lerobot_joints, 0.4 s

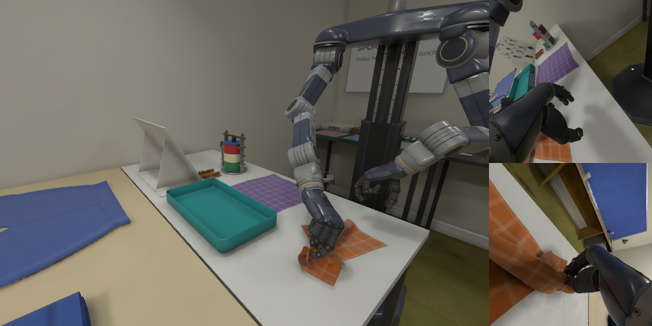R joints -8 52 -51 26 70 -28 -72, 654 66 39, 39 -4 -92, 29 95 8, 0, tips 15 39 125, 24 49 125, 7 49 126, -10 43 56, -22 42 51. L joints 66 27 -85 94 62 -85 -75, 367 114 78, 1 0 -100, 10 100 0, 58, tips 15 -10 124, 24 -83 126, 6 -83 126, -10 -41 66, -21 -39 59. Torso joints 670. Base. Camera 1085 233 399, -70 -64 -32, -68 74 0
{"right_j1.pos": -8.3, "right_j2.pos": 51.8, "right_j3.pos": -50.8, "right_j4.pos": 26.1, "right_j5.pos": 69.8, "right_j6.pos": -28.3, "right_j7.pos": -71.5, "right_grip.pos": 0, "right_thumb_x.pos": 15.0, "right_thumb_y.pos": 38.7, "right_thumb_z.pos": 125.3, "right_index_x.pos": 24.0, "right_index_y.pos": 49.5, "right_index_z.pos": 125.0, "right_middle_x.pos": 6.7, "right_middle_y.pos": 49.1, "right_middle_z.pos": 126.3, "right_ring_x.pos": -10.0, "right_ring_y.pos": 43.2, "right_ring_z.pos": 55.9, "right_little_x.pos": -21.9, "right_little_y.pos": 41.8, "right_little_z.pos": 50.6, "left_j1.pos": 66.3, "left_j2.pos": 26.7, "left_j3.pos": -85.5, "left_j4.pos": 93.5, "left_j5.pos": 62.1, "left_j6.pos": -84.6, "left_j7.pos": -74.6, "left_grip.pos": 61, "left_thumb_x.pos": 14.8, "left_thumb_y.pos": -10.1, "left_thumb_z.pos": 124.1, "left_index_x.pos": 23.5, "left_index_y.pos": -83.1, "left_index_z.pos": 125.8, "left_middle_x.pos": 6.0, "left_middle_y.pos": -83.3, "left_middle_z.pos": 125.5, "left_ring_x.pos": -9.7, "left_ring_y.pos": -40.6, "left_ring_z.pos": 65.8, "left_little_x.pos": -21.1, "left_little_y.pos": -39.2, "left_little_z.pos": 59.5, "t1.pos": 670.1, "forward.pos": 0.0, "left.pos": 0.0, "turn_left.pos": 0.0}

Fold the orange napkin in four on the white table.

{"right_j1.pos": -8.3, "right_j2.pos": 51.8, "right_j3.pos": -50.8, "right_j4.pos": 26.1, "right_j5.pos": 69.8, "right_j6.pos": -28.3, "right_j7.pos": -71.5, "right_grip.pos": 0, "right_thumb_x.pos": 16.5, "right_thumb_y.pos": 48.3, "right_thumb_z.pos": 118.7, "right_index_x.pos": 23.5, "right_index_y.pos": 55.0, "right_index_z.pos": 123.6, "right_middle_x.pos": 6.1, "right_middle_y.pos": 54.6, "right_middle_z.pos": 122.8, "right_ring_x.pos": -10.0, "right_ring_y.pos": 40.2, "right_ring_z.pos": 60.4, "right_little_x.pos": -21.5, "right_little_y.pos": 40.4, "right_little_z.pos": 53.7, "left_j1.pos": 66.3, "left_j2.pos": 26.7, "left_j3.pos": -85.5, "left_j4.pos": 93.5, "left_j5.pos": 62.1, "left_j6.pos": -84.6, "left_j7.pos": -74.6, "left_grip.pos": 45, "left_thumb_x.pos": 14.8, "left_thumb_y.pos": -16.1, "left_thumb_z.pos": 125.1, "left_index_x.pos": 23.5, "left_index_y.pos": -74.6, "left_index_z.pos": 125.8, "left_middle_x.pos": 6.0, "left_middle_y.pos": -74.2, "left_middle_z.pos": 125.5, "left_ring_x.pos": -9.8, "left_ring_y.pos": -40.6, "left_ring_z.pos": 65.2, "left_little_x.pos": -20.9, "left_little_y.pos": -39.1, "left_little_z.pos": 59.5, "t1.pos": 670.1, "forward.pos": 0.0, "left.pos": 0.0, "turn_left.pos": 0.0}
